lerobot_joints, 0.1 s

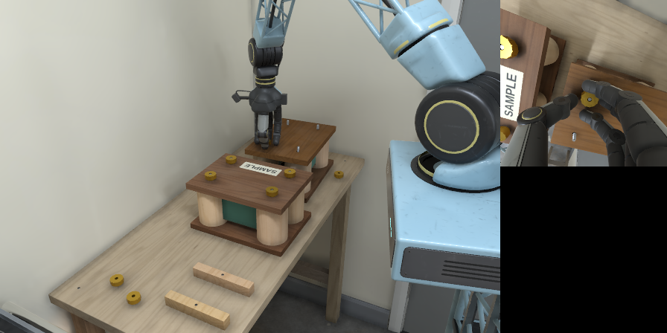R joints 34 42 -16 105 18 36 27, 518 -466 175, -1 1 -100, 4 -100 -1, 38, tips 0 -22 175, 30 6 174, 0 39 178, -30 3 174. Torso joints 624. Base. Camera 245 782 754, 23 -86 -47, -97 -24 -3
{"j1.pos": 33.7, "j2.pos": 42.5, "j3.pos": -15.7, "j4.pos": 104.7, "j5.pos": 18.4, "j6.pos": 35.9, "j7.pos": 27.4, "grip.pos": 25, "thumb_x.pos": 0.0, "thumb_y.pos": -22.0, "thumb_z.pos": 174.7, "index_x.pos": 30.3, "index_y.pos": 5.6, "index_z.pos": 174.2, "middle_x.pos": 0.0, "middle_y.pos": 39.2, "middle_z.pos": 178.4, "ring_x.pos": -30.3, "ring_y.pos": 3.0, "ring_z.pos": 174.2, "t1.pos": 624.0, "forward.pos": 0.0, "left.pos": 0.0, "turn_left.pos": 0.0}

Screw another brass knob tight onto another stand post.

{"j1.pos": 33.6, "j2.pos": 42.2, "j3.pos": -15.8, "j4.pos": 104.4, "j5.pos": 18.3, "j6.pos": 36.4, "j7.pos": 27.4, "grip.pos": 39, "thumb_x.pos": 0.0, "thumb_y.pos": -37.0, "thumb_z.pos": 175.7, "index_x.pos": 30.3, "index_y.pos": 26.6, "index_z.pos": 177.2, "middle_x.pos": 0.0, "middle_y.pos": 49.2, "middle_z.pos": 177.5, "ring_x.pos": -30.3, "ring_y.pos": 26.0, "ring_z.pos": 177.2, "t1.pos": 624.0, "forward.pos": 0.2, "left.pos": 0.0, "turn_left.pos": 0.0}
